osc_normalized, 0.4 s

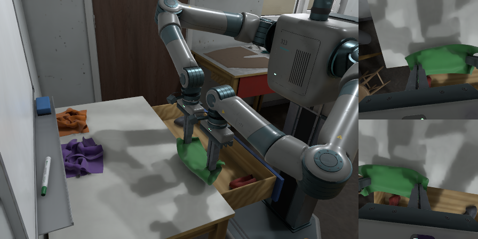R 511 -75 862, 0 0 -100, 1 -100 0, 3. L 506 98 862, 0 -1 -100, 0 -100 1, 4. Base. Camera 961 721 1469, -40 -77 -49, -90 43 5

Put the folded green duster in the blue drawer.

[-0.273, -0.032, -0.007, 0.000, 0.000, 0.000, 1.00, -0.265, -0.033, -0.003, 0.000, 0.000, 0.000, 0.99, 0.000, 0.000, 0.000]
